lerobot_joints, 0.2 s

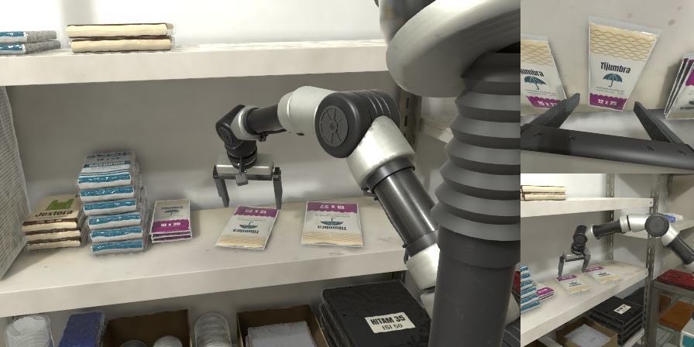R joints -21 41 4 66 -29 53 57, 714 187 1166, 49 -18 -85, 34 94 0, 128. Torso joints 281. Camera -356 350 1602, 94 -16 -31, -18 -98 -2
{"j1.pos": -20.8, "j2.pos": 40.7, "j3.pos": 3.6, "j4.pos": 65.6, "j5.pos": -29.5, "j6.pos": 53.3, "j7.pos": 56.5, "grip.pos": 100, "t1.pos": 280.6}

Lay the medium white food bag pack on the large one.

{"j1.pos": -21.5, "j2.pos": 41.3, "j3.pos": 3.2, "j4.pos": 66.1, "j5.pos": -29.9, "j6.pos": 52.7, "j7.pos": 58.0, "grip.pos": 100, "t1.pos": 280.5}
